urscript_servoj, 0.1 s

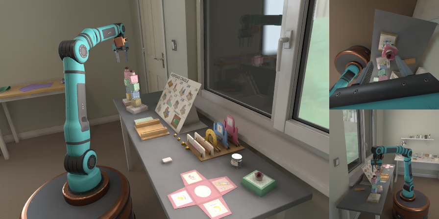R joints -45 9 75 0 96 121, 545 478 355, 0 0 -100, 97 23 0, 62. Base. Camera 1 -1142 553, 45 82 -35, 86 -50 -7
servoj([-0.7808, 0.1542, 1.3138, -0.0032, 1.6710, 2.1162])
rq_move(111)
set_base([0.000, 0.000, 0.0000])

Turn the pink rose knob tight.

servoj([-0.8252, 0.1248, 1.3148, -0.0017, 1.7006, 2.1596])
set_base([0.000, 0.000, -0.0001])
